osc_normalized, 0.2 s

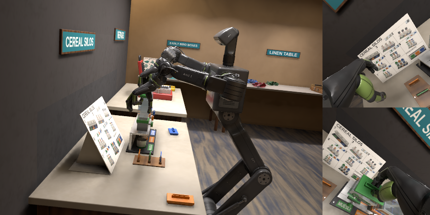R 471 131 334, -1 -1 -100, 100 0 -1, 8, tips 14 35 125, 24 57 126, 6 58 126, -10 42 56, -22 42 51. L 474 401 289, 0 0 -100, -100 3 0, 67, tips 15 -6 125, 24 -88 126, 6 -88 126, -10 -40 66, -22 -40 59. Base. Camera 385 1697 605, 0 -97 -22, -99 -2 10

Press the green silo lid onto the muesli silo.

[-0.002, 0.007, -0.012, 0.000, 0.000, 0.000, 1.00, 0.000, 0.000, 0.000, 0.000, 0.000, 0.000, 0.000, 0.000, 0.000, 0.000, 0.000, 0.000, 0.000, 0.000, 0.000, 0.001, -0.003, 0.001, 0.000, 0.000, 0.000, -0.40, 0.000, 0.000, 0.000, 0.000, 0.000, 0.000, 0.000, 0.000, 0.000, 0.000, 0.000, 0.000, 0.000, 0.000, 0.000, 0.000, 0.000, 0.000]
